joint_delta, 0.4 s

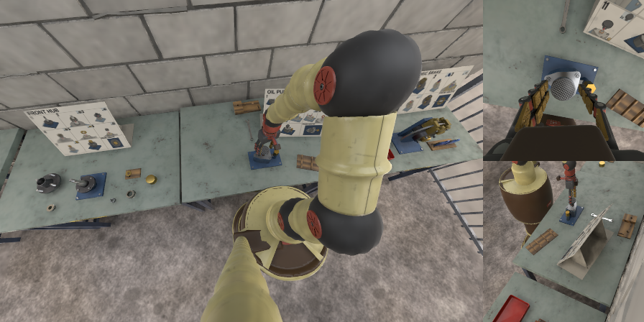R joints -1 -3 40 117 0 26 -15, 408 10 148, 0 0 -100, 29 -96 0, 68. Torso joints 321. Base. Camera 34 185 937, 37 -5 -93, -12 -99 0

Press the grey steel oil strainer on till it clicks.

R500430450534500586500532 B500500500
